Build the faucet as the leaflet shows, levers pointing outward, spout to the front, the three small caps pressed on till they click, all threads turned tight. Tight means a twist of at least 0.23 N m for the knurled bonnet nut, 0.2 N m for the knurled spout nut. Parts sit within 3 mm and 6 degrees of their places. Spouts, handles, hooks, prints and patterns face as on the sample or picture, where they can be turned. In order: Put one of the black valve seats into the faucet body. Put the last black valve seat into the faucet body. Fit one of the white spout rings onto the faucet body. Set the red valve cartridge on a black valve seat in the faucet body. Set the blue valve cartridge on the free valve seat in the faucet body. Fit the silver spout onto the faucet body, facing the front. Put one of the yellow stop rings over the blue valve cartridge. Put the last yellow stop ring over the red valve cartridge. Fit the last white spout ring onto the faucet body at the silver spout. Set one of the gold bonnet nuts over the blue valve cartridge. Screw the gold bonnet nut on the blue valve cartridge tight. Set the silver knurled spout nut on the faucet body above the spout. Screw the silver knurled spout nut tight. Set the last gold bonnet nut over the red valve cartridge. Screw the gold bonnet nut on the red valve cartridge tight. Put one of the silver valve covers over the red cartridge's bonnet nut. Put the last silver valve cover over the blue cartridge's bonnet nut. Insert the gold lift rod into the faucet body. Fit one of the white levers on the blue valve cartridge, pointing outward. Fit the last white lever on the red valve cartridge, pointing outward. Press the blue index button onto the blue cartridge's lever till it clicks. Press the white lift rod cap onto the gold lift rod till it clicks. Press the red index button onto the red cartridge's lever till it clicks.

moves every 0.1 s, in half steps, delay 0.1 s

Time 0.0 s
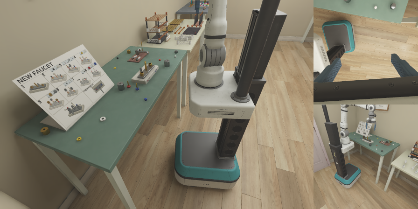C539 R562561562500600499514501599110e562491469

hold
B500500503
B502500513
B503500527
R496500500 B505500544
B506500560
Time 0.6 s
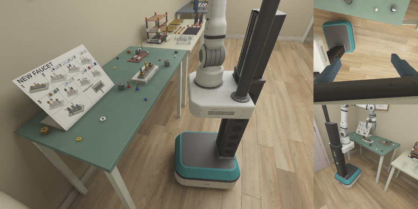C539 R558561562500600499512501599110e561491469

B508500575
R497500499 B508500588
R497500499 B509499600
B510500609
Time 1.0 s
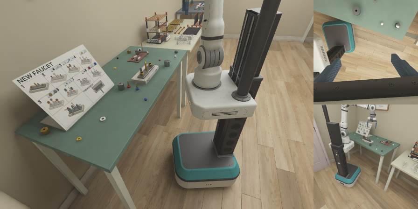C539 R541561558500600499500501600110e556491467

R497500497500498500500 B510499615
B508497617
B509499614
B510501607
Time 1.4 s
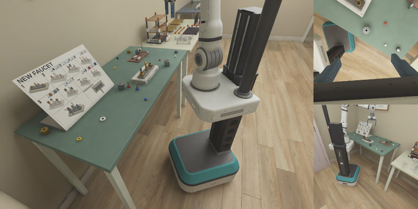C539 R512561547500600499474501597110e549491462

B508498598
B506497588
B508501571
R497496488 B505499557
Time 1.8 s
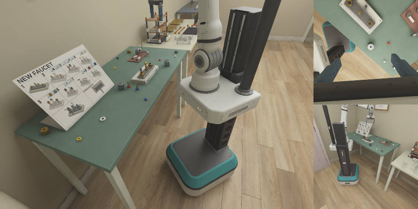C539 R490561532500600499456501590110e544491456

B503497541
B502499523
R501500497500502500500 B503499507
R501498497 B504499492
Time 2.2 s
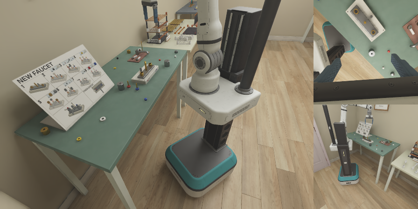C539 R483561525500600499449501586110e542491453

B506498476
B507498457
R502500499 B509498441
B511498428
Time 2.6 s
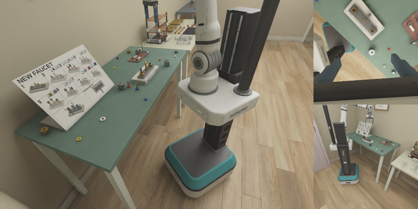C539 R485561528500600499453501588110e540491453

B513498418
R501500502 B514499410
B514500403
B514500396
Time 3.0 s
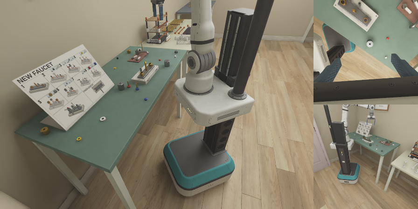C539 R495561539500600499469501595110e537491456

B514499390
B514499386
R500500500500502500500 B513500387
B515498388
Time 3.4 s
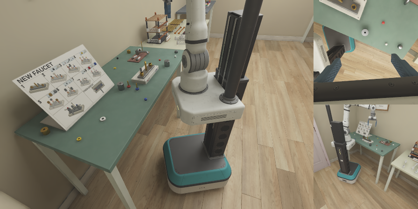C539 R514561550500600499493501600110e534491459

B515498394
B510503407
B509502413
B509499422
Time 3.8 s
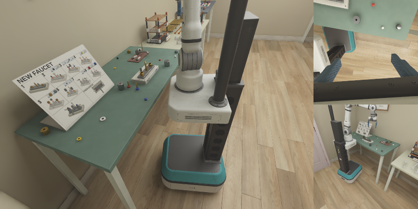C539 R531561557500600499514501599110e533491464

B507501432
R500498496 B505502444
B505500457
R494504507500498500500 B503501470
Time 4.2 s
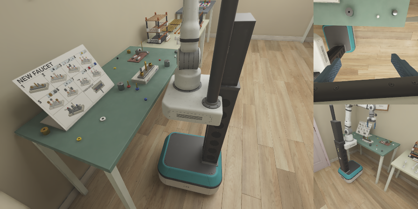C539 R547560558499600500530501595110e532491467

R497504503
hold
R498500501
hold
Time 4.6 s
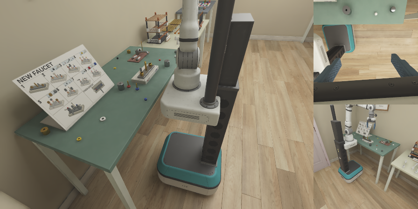C539 R549561559499600500532501595110e533491467

hold
hold
hold
hold
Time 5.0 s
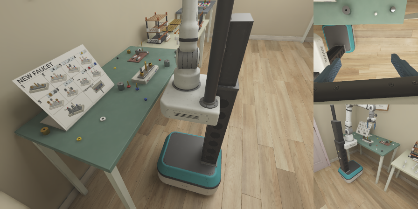C539 R549561559499600499532501595110e533491467

hold
hold
R493486503 B500500500
R478472505502500499500
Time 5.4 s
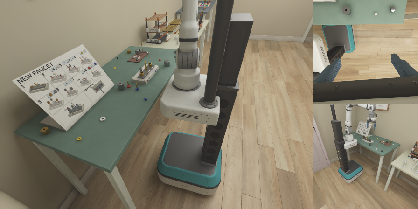C539 R549561559499600499532501595110e533491467

R449468514
R422478522501500502500
R399492530500500504500
R391502532
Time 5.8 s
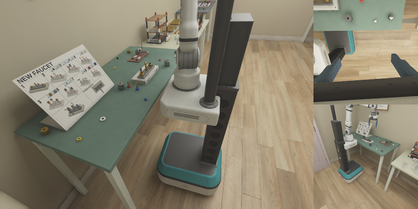C539 R537556562499600500532500595110e531491468

R389510531502502505500
R390516532502502505491
R390522532502502505500
R390526532502502505481
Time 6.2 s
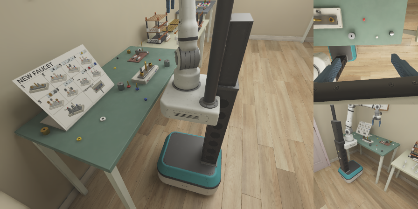C539 R515558569497600501533500594110e528492474

R390528532503502507500
R391528532503500507485
R392532533501500508500
R392534533501502508489
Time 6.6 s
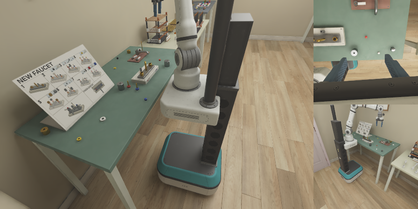C539 R492564575493600503534500594082e522495482

R393538531503502507500
R395540530503502507489
R395542530503502507500
R396544532503502507490
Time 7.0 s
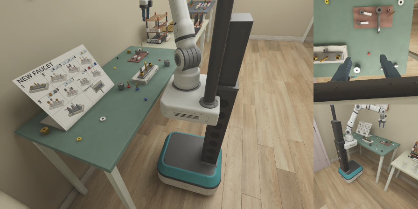C539 R473571581489599504535500594062e513500492

R398546531503502507500
R398548531503502507489
R399550530503502507500
R401554529503502507495
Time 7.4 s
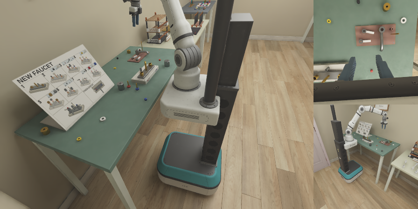C539 R449582588484599506537500593042e503507501

R403556528503502507500
R403560528503500507500
R406564529503500507500
R409566528503502507500
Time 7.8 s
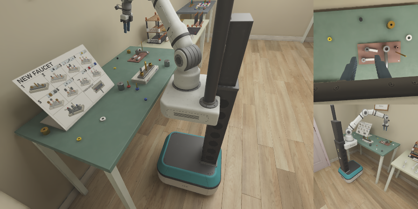C539 R429594593480598508538500593038e492518510

R413570526503502507500
R417576525502502505500
R422582522502500505500
R428586521502500505500
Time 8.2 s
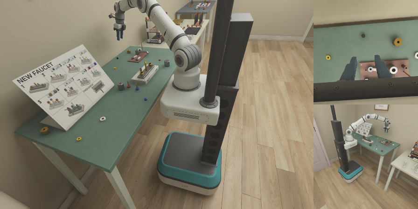C539 R411609598477597510539500592038e481533517

R437592520502502505500
R445598518
R460598514502500504500
R473590508
